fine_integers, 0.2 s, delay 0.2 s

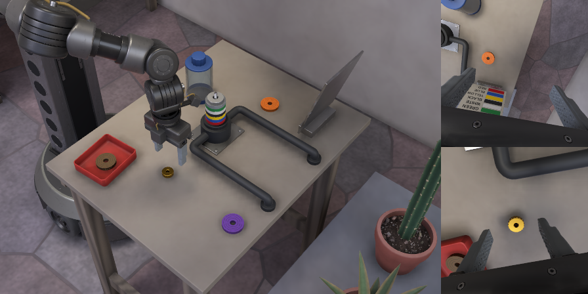R 606 -210 72, 0 0 -100, 100 1 0, 68. L 591 250 326, 0 0 -100, 0 100 0, 110. Base. Camera 1276 -863 1119, -41 53 -74, 79 62 0
60600,-20982,7223,-22018,-22342,-19,6765,59091,25020,32635,0,-31413,-7,11000,0,0,0

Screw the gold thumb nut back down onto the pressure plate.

60497,-22609,5131,-20963,-23437,34,6765,59082,25060,32602,-2,-31416,-2,11000,-8,0,0
